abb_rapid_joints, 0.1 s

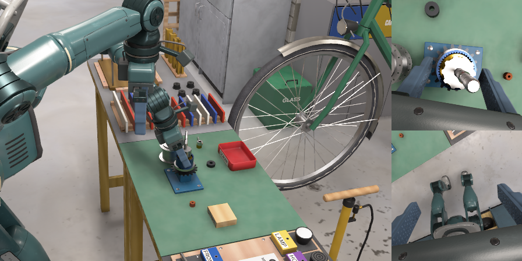R joints 151 22 -120 84 -36 97 -130, 402 -109 416, 0 0 -100, 0 -100 0, 110. L joints 103 47 -114 110 -112 67 78, 517 217 91, 42 6 -91, 15 -99 0, 67. Torso joints 404. Base. Camera 430 -971 904, 8 85 -52, 100 -6 7
T_ROB_R: MoveAbsJ [150.5,21.9,-119.7,83.8,-36.3,97.1,-129.7], vmax, fine, tool0;
T_ROB_R: g_MoveTo 110.0;
T_ROB_L: MoveAbsJ [102.9,47.4,-113.5,110.0,-111.9,66.7,77.7], vmax, fine, tool0;
T_ROB_L: g_MoveTo 66.8;
Set_torso [404.3];
Set_base [0.0,0.0,0.0];

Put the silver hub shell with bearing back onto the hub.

T_ROB_L: MoveAbsJ [104.8,49.4,-112.7,115.4,-111.4,69.7,80.0], vmax, fine, tool0;
Set_base [0.1,0.0,0.0];
